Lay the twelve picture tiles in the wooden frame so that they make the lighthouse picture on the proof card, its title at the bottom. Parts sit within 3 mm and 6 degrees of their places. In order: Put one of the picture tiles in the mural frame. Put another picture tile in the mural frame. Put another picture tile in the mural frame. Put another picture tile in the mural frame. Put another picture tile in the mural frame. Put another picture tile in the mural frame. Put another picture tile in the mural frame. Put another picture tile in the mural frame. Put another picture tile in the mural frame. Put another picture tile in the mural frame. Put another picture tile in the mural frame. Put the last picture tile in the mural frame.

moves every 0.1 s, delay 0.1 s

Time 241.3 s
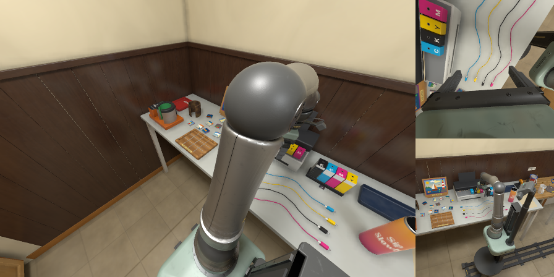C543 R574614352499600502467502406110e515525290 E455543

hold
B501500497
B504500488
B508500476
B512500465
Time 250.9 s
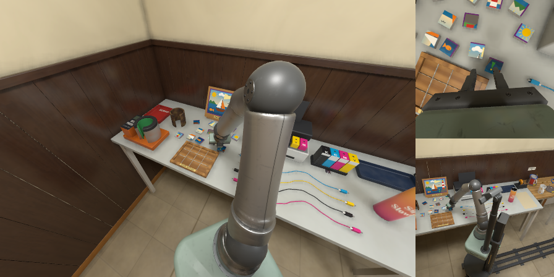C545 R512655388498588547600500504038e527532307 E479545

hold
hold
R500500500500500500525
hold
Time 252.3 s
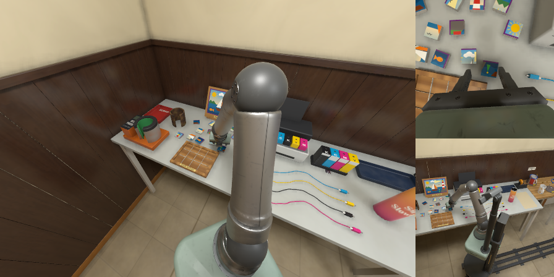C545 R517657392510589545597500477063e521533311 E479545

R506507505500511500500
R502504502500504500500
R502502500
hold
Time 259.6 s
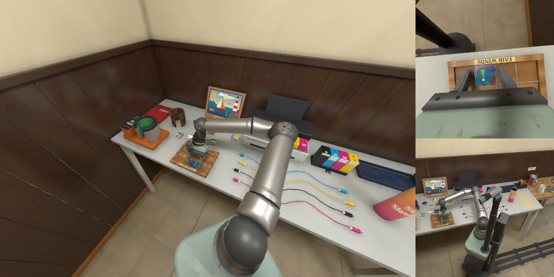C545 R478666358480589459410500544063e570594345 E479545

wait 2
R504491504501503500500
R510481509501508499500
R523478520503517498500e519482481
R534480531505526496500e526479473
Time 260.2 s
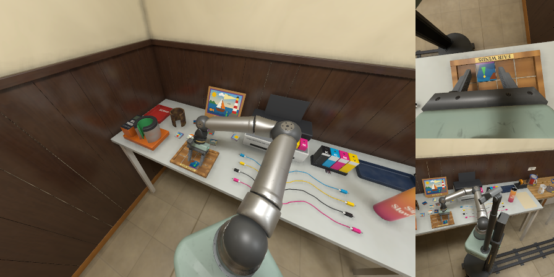C545 R480662360478589461413500549063e572591343 E479545

R542484537505532495500
R544489540505534495500
R546493541504534494500
R546496541503534493500e508482482
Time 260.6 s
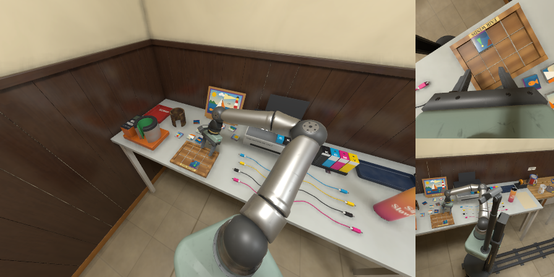C545 R497654375471593480444500583063e582581330 E479545

R546499542502534493500e503486488
R547502542502534493500e498487493
R546503541501534492500e494489498
R546505540499534492500e490493504
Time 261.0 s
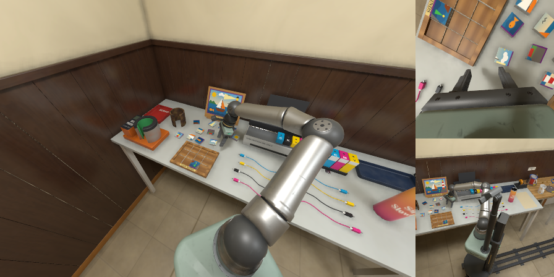C545 R518654394475597498493500600063e584574324 E479545

R545508540499532493500e488498510
R541510537499530493500e488503514
R533512529498524494500
R523513520498517496500
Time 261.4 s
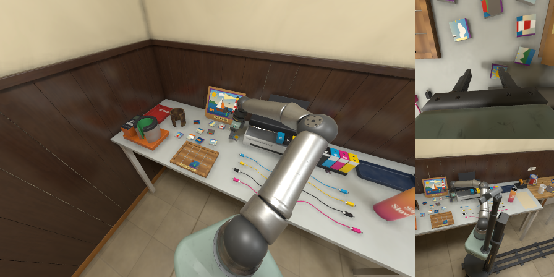C545 R538657412487599506542500591063e580573328 E479545

R512510511499509498500
R504506504
hold
R500501500500500500500
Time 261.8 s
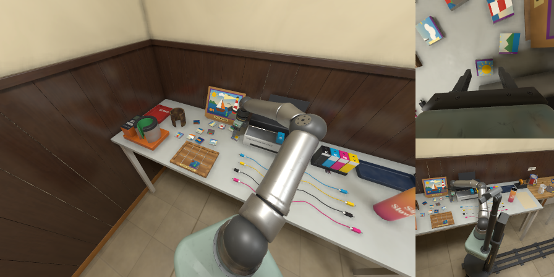C545 R544661417491599506557500582063e577576332 E479545

hold
hold
R499504500
R499509499
R499511499
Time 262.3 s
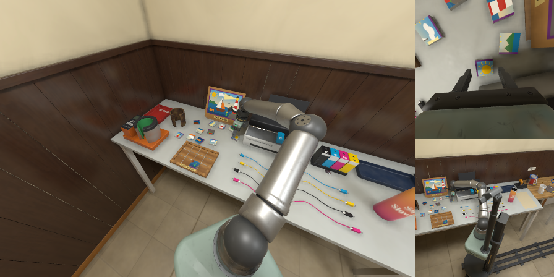C545 R544662417491599506557500582063e577577332 E479545

R499511500
R500511500
R500510500
R500507500
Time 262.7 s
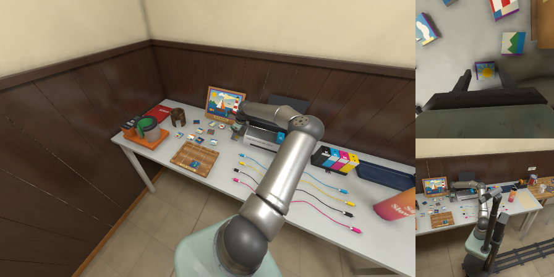C545 R544667417491599506557500582063e578579333 E479545

R500505500
hold
hold
R500500500500500500475
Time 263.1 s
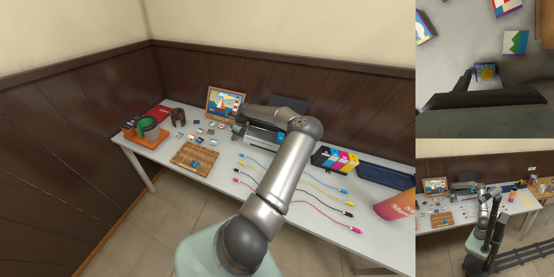C545 R544669417491599506557500582063e578579334 E479545

hold
hold
hold
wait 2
R496490499500502500500
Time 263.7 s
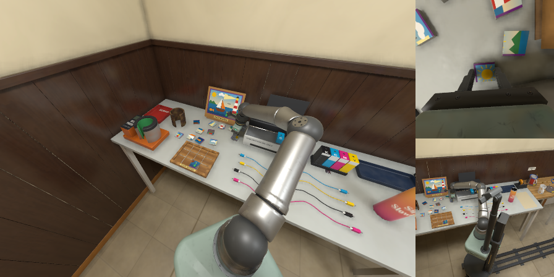C545 R544669417491599506557500582047e578579334 E479545

R490479498500506500500e496487496
R475473494500513500500e489479495
R460474489500520500500e480471496
R450478486500525500500e472469498
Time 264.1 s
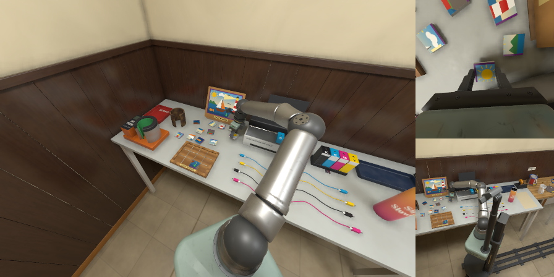C545 R541663416492599506562500578047e575574332 E479545

R447485485500528500500e468471500
R446491485500529500500e465476503
R446494485500528500500
R446497484499528501500
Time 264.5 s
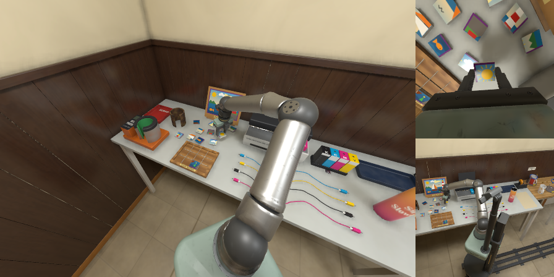C545 R515655409496599510590499543047e561561332 E479545

R445499484499529501500
R445502484500529500500e457489505
R446505484500529500500e458494506
R449508484500528500500e459497506
